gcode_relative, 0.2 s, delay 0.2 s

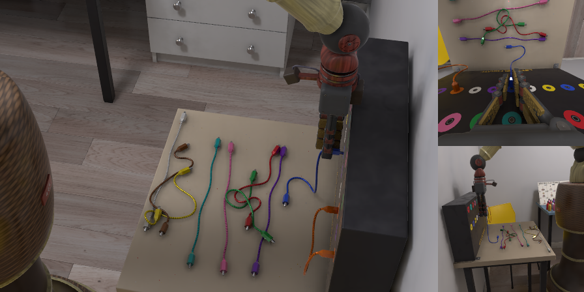R 743 97 937, 1 -1 -100, 12 99 0, 12. Camera 603 -798 1878, -5 68 -73, 100 7 -1

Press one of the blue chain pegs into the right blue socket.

G91 G1 X5.3 Y-0.4 Z1.1 A0.0 B0.0 C0.0 S0.3
